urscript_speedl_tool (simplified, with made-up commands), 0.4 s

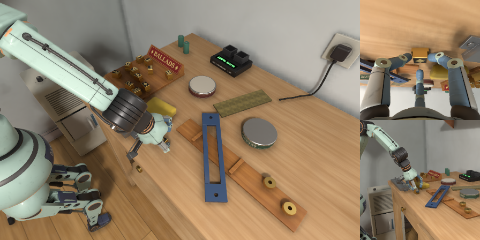R -56 556 378, 25 91 34, -45 -21 87, 40, tips 0 -28 147, 24 14 147, -25 14 146. Base. Camera 1577, 0 78 63, 100 0 0

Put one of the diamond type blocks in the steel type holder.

speedl(in_tool([0.001, -0.001, 0.001, 0.00, 0.00, 0.00]), a=5)
rq_move(202)
set_thumb([0.000, 0.015, -0.003])
set_index([-0.013, -0.008, -0.003])
set_middle([0.010, -0.006, -0.001])
set_base([0.000, 0.000, 0.000])
